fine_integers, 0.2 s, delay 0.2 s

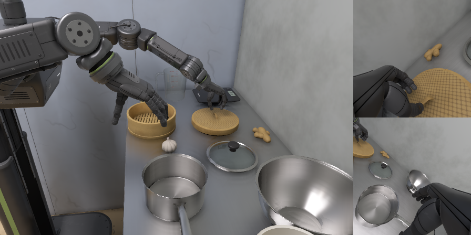R 403 -402 296, 0 0 -100, 100 0 0, 81, tips 13 -10 103, 18 89 104, 3 90 105, -11 90 102, -24 88 86. L 720 38 85, 9 0 -100, -100 0 -9, 27, tips 13 -20 104, 18 -59 106, 3 -60 105, -10 -59 102, -23 -62 92. Camera 405 -885 570, 14 86 -49, 99 -15 2
40296,-40155,29645,-22181,-22202,1,8060,1252,-1034,10329,1775,8898,10428,330,8961,10528,-1055,8989,10218,-2368,8783,8577,72006,3842,8460,-21748,21779,-904,2711,1264,-1954,10438,1763,-5858,10560,343,-5991,10488,-1044,-5942,10224,-2322,-6157,9185

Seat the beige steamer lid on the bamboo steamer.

40295,-40162,29645,-22190,-22212,1,8060,1252,-1034,10330,1776,8898,10428,330,8961,10529,-1056,8989,10218,-2368,8783,8577,72013,3901,5201,-21753,21761,-899,1185,1310,-2721,10338,1763,-5280,10507,344,-5602,10501,-1044,-5592,10223,-2316,-5764,9185
